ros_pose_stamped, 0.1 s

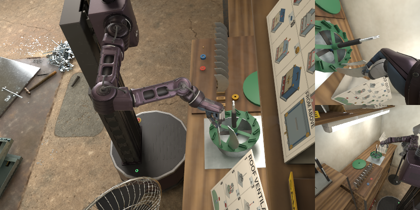R 416 -503 227, 10 -51 -86, 100 2 10, 0, tips 13 33 104, 14 43 105, 6 38 54, -8 35 48, -18 34 44. Base. Camera 379 -1284 1356, -13 62 -77, 98 -2 -18
pose: {position: {x: 0.4156, y: -0.5035, z: 0.2269}, orientation: {x: 0.682, y: 0.681, z: -0.151, w: 0.221}}
gripper: {position: 0.0000}
thumb: {thumb_x: 0.0127, thumb_y: 0.0325, thumb_z: 0.1040}
index: {index_x: 0.0140, index_y: 0.0428, index_z: 0.1052}
middle: {middle_x: 0.0057, middle_y: 0.0375, middle_z: 0.0545}
ring: {ring_x: -0.0081, ring_y: 0.0352, ring_z: 0.0479}
little: {little_x: -0.0183, little_y: 0.0343, little_z: 0.0439}
base: {forward: 0.0000, left: 0.0000, turn_left: 0.000}

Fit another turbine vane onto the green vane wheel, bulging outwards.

pose: {position: {x: 0.4178, y: -0.4936, z: 0.2255}, orientation: {x: 0.681, y: 0.681, z: -0.151, w: 0.222}}
thumb: {thumb_x: 0.0136, thumb_y: 0.0391, thumb_z: 0.1018}
index: {index_x: 0.0154, index_y: 0.0359, index_z: 0.1027}
middle: {middle_x: 0.0057, middle_y: 0.0376, middle_z: 0.0545}
ring: {ring_x: -0.0082, ring_y: 0.0344, ring_z: 0.0485}
little: {little_x: -0.0181, little_y: 0.0343, little_z: 0.0439}
